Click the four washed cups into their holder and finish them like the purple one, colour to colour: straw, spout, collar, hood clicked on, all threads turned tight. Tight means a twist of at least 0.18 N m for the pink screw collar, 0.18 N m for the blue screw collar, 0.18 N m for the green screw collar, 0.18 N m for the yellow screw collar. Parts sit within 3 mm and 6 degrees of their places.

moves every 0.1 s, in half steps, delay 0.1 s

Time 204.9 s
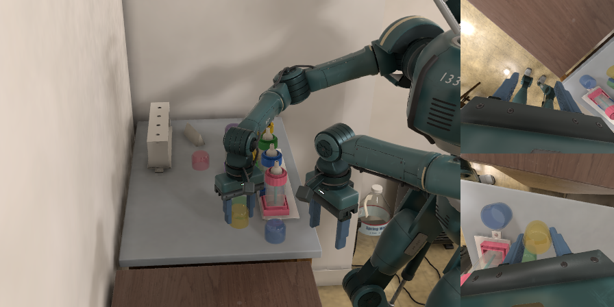C530 R507724557500600500411500455049e542666622 L550695498501600500449500586072e605630448

R520430592
R523446604
R525456611
R526464615
R526468615
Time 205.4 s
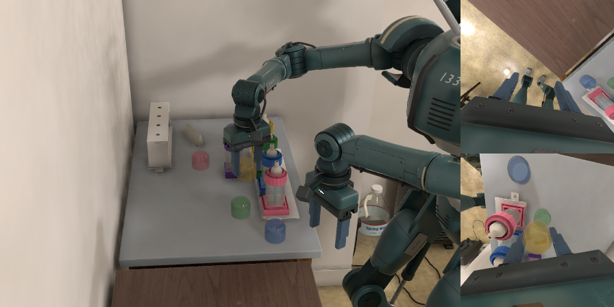C530 R512707584500600500411500455049e544659648 L550694498501600500449500586072e605630448

R524466614
R524466614
R526468615
R526468615
R526466615
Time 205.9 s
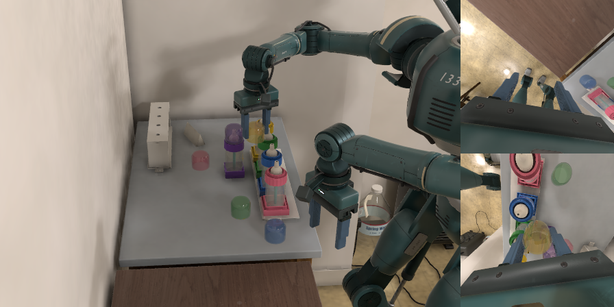C530 R519698616501600500411501455049e559653675 L550694498501600500449500586072e605630448

R524466616
R523474612500500500500
R523488604
R518516580
R511542553
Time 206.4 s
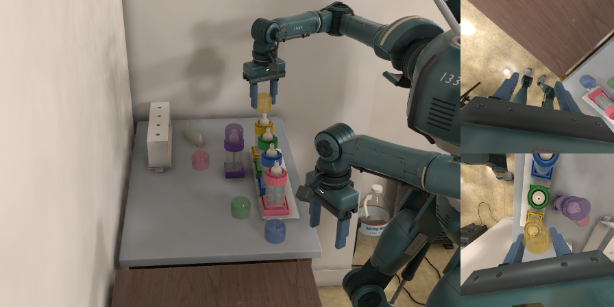C530 R526693647501600499411500455049e584643694 L550694498501600500449500586072e605630448

R505554524
R500550506
R498530501
R500510500
hold
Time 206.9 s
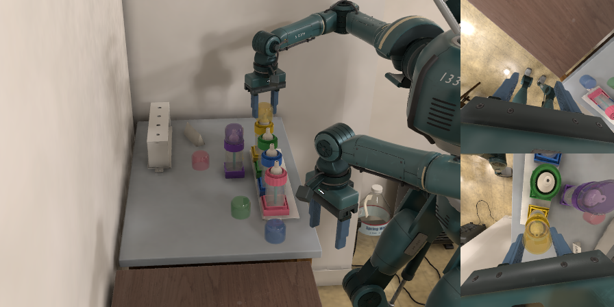C530 R527703650501600500411501455051e586643695 L550694498501600500449500586072e605630448

hold
R501504496510500506500
R502510493519500509500
R502512493517500508500
R499510498512500505500
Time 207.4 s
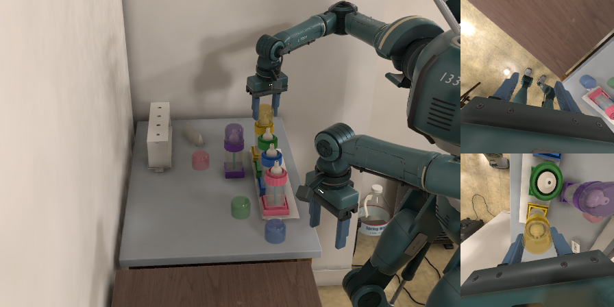C530 R527704649496599510411500455052e585644694 L550694498501600500449500586072e605630448

R499508502
R497504505500500500490
R497502505493500498500
R499502504488500493500
R499504504485500492500
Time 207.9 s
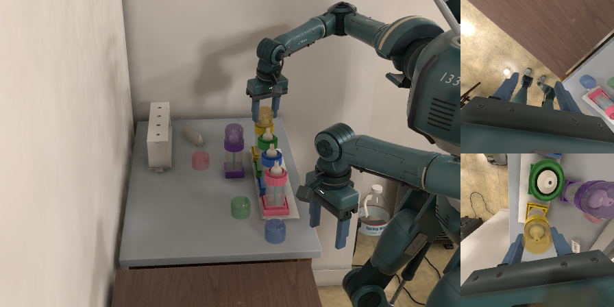C530 R527706650498600507411501455052e585644694 L550694498501600500449500586072e605630448

R499506502486500494500
R501512502
R502518501498500499500
R502520501
R504526501
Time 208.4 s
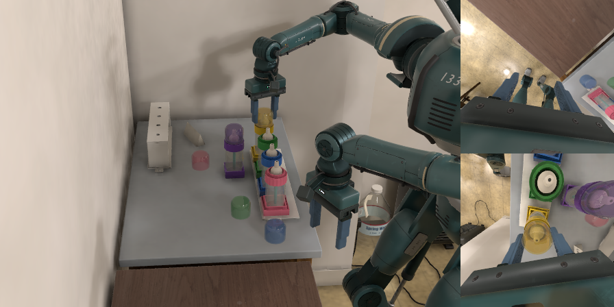C530 R527707650500600500411500455052e586644695 L550694498501600500449500586072e605630448

R504528501
R504526501
R502516501
R501506502
R501504502
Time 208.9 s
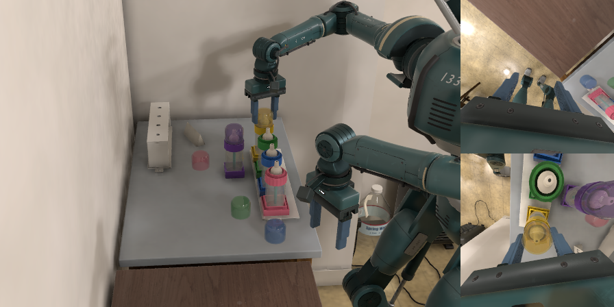C530 R527707650500600500411500455052e586644695 L550695498501600500449500586072e605630448

hold
hold
hold
R501502502500500500518
hold
R500500500
